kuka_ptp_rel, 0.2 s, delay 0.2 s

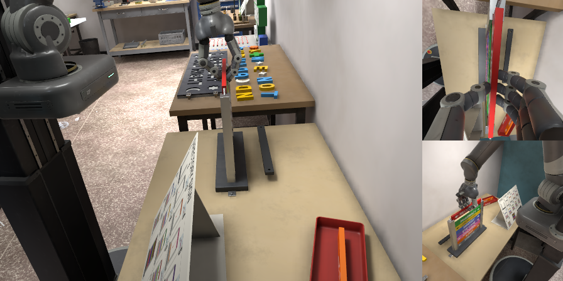R joints -61 20 -30 123 2 39 6, 453 250 319, 12 2 -99, 98 13 12, 5, tips 0 -15 174, 30 14 177, 0 14 177, -30 14 177. Torso joints 893. Base. Camera 607 -716 623, -19 86 -48, 98 17 -9

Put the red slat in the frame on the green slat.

PTP_REL {A1 0.06, A2 1.49, A3 0.10, A4 0.08, A5 2.04, A6 -1.47, A7 -0.82}
GRIP(0.0)
